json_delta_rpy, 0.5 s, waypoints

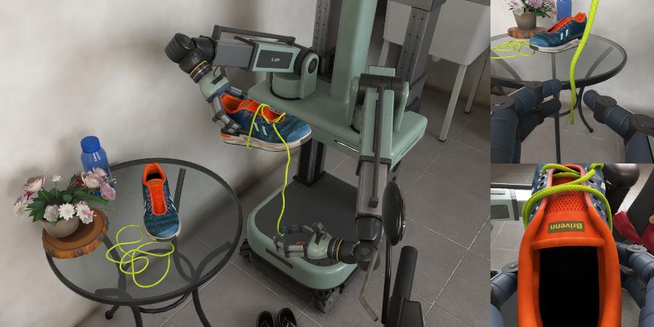R 543 26 1052, -11 79 -60, 99 15 1, 74, tips 0 -48 145, 12 43 146, -12 42 147. L 574 197 750, 21 -96 -21, -98 -21 0, 22, tips 0 20 146, 12 -19 147, -12 -19 147. Camera 1319 698 1758, -58 -50 -64, -65 76 1

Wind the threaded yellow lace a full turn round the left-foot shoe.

{"right": {"position": {"x": -0.1, "y": -0.2, "z": 0.7}, "rotation": {"roll": 0.3, "pitch": 0.0, "yaw": 0.0}, "grip": 0.46, "thumb": {"thumb_x": 0.0, "thumb_y": 26.4, "thumb_z": -3.6}, "index": {"index_x": 0.0, "index_y": -22.3, "index_z": -4.4}, "middle": {"middle_x": 0.0, "middle_y": -21.9, "middle_z": -3.1}}, "left": {"position": {"x": -0.2, "y": -0.1, "z": 0.0}, "grip": 0.06, "thumb": {"thumb_x": 0.0, "thumb_y": -8.3, "thumb_z": 0.0}, "index": {"index_x": 0.0, "index_y": 8.0, "index_z": 0.1}, "middle": {"middle_x": 0.0, "middle_y": 8.0, "middle_z": 0.1}}}
